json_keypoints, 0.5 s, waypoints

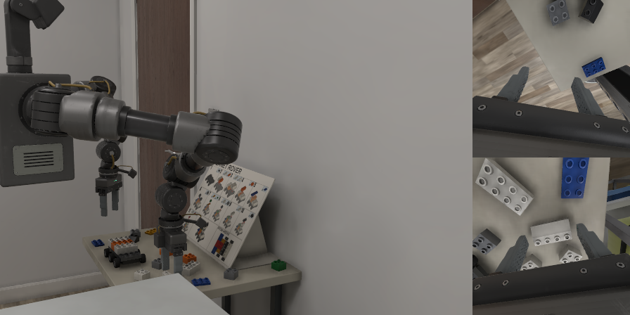R 360 -265 31, 0 0 -100, -10 -100 0, 80. L 368 219 92, 0 0 -100, -74 -67 0, 71. Base. Camera -253 -1456 571, 56 81 -16, 82 -57 1
{"right": {"points": [359.7, -264.7, 151.3, 364.7, -215.2, 31.3, 354.9, -314.6, 31.4]}, "left": {"points": [368.0, 219.3, 212.2, 334.0, 189.0, 92.3, 401.6, 249.6, 92.1]}, "base": [0.0, 0.0, 0.000]}

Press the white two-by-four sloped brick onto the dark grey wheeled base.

{"right": {"points": [359.9, -264.3, 136.7, 365.1, -214.8, 16.7, 354.9, -314.1, 16.8]}, "left": {"points": [368.3, 219.4, 212.1, 334.1, 189.1, 92.1, 401.8, 249.8, 92.0]}, "base": [0.1, 0.0, 0.000]}
